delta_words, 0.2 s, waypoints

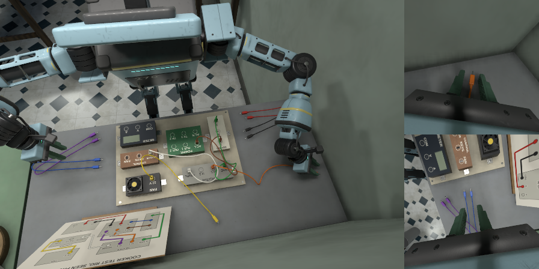R -485 708 244, 17 98 2, 16 -1 -99, 25. L 486 893 236, 76 60 -25, -32 1 -95, 32. Base. Camera 932, 0 91 40, 100 0 0

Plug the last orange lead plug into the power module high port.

R right 0 L down 4 near 2 ccw 1 close 7 B500500500
